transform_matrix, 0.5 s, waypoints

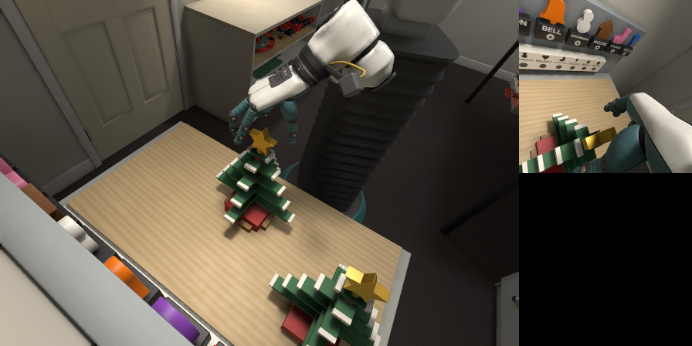R 562 -388 294, 0 0 -100, 28 -96 0, 96, tips 30 -9 123, 24 102 126, 2 104 125, -10 41 66, -21 39 60. Base. Camera 951 -382 637, -64 -1 -77, -14 98 11
matrix: 0.961 0.278 -0.003 0.562 0.278 -0.961 -0.004 -0.388 -0.004 0.003 -1.000 0.294; gripper: 0.096; thumb: 0.030 -0.009 0.123; index: 0.024 0.102 0.126; middle: 0.002 0.104 0.125; ring: -0.010 0.041 0.066; little: -0.021 0.039 0.060
base: 0.000 0.000 0.000

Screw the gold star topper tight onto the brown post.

matrix: 0.931 0.366 -0.004 0.575 0.366 -0.931 -0.003 -0.365 -0.005 0.001 -1.000 0.362; thumb: 0.015 -0.012 0.123; index: 0.024 0.105 0.124; middle: 0.006 0.106 0.125; ring: -0.010 0.041 0.065
